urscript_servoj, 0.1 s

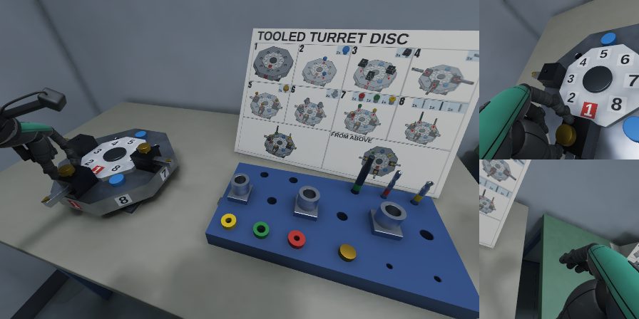R joints 116 87 -56 118 84 -112 48, 373 -400 306, 0 1 -100, 90 -43 0, 96, tips 15 -12 123, 21 106 124, 4 106 125, -13 107 122, -28 104 102. L joints 97 118 -78 131 66 -77 59, 351 509 100, 0 0 -100, -72 -69 0, 7, tips -1 -31 124, 32 -61 125, 7 -45 69, -10 -42 63, -22 -41 56. Torso joints 219. Base. Head 17 32. Camera 153 27 384, 72 25 -65, 29 -96 -5
servoj([2.0168, 1.5219, -0.9740, 2.0611, 1.4655, -1.9600, 0.8408]) # right
rq_move(0) # right
set_thumb([0.015, -0.012, 0.123]) # right
set_index([0.021, 0.106, 0.124]) # right
set_middle([0.004, 0.106, 0.125]) # right
set_ring([-0.013, 0.107, 0.122]) # right
set_little([-0.028, 0.104, 0.102]) # right
servoj([1.6973, 2.0624, -1.3677, 2.2852, 1.1490, -1.3463, 1.0273]) # left
rq_move(238) # left
set_thumb([-0.001, -0.031, 0.124]) # left
set_index([0.032, -0.061, 0.125]) # left
set_middle([0.007, -0.045, 0.069]) # left
set_ring([-0.010, -0.042, 0.063]) # left
set_little([-0.022, -0.041, 0.056]) # left
set_torso([0.219])
set_base([0.000, 0.000, 0.0000])
set_head([0.2997, 0.5553])

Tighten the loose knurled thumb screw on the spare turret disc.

rq_move(208) # left
set_thumb([0.012, -0.023, 0.124]) # left
set_index([0.019, -0.069, 0.125]) # left
set_middle([0.007, -0.045, 0.068]) # left
set_little([-0.021, -0.041, 0.055]) # left
set_base([0.000, 0.000, -0.0002])
